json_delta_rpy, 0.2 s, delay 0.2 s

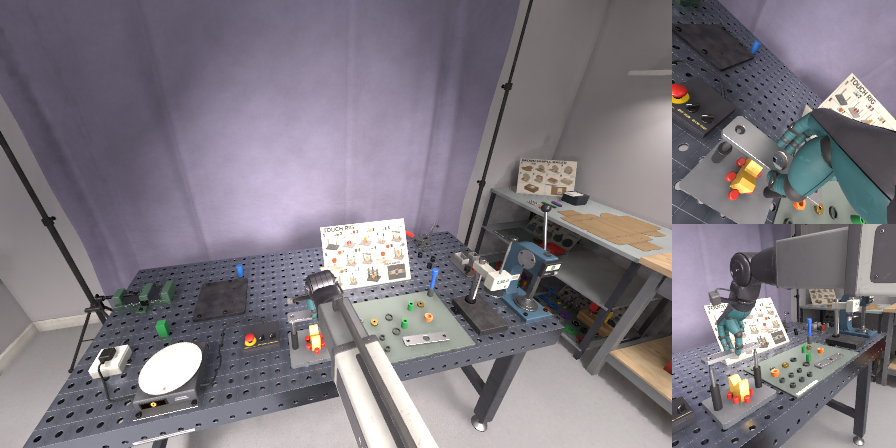R 720 157 1026, -3 -2 -100, 99 12 -3, 33, tips 16 22 122, 24 70 123, 6 70 123, -8 29 65, -17 31 57. Base. Camera 45 161 1720, 88 -11 -47, -12 -99 0

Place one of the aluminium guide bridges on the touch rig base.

{"arm": {"position": {"x": 0.2, "y": 0.0, "z": -9.3}, "grip": 0.19}}
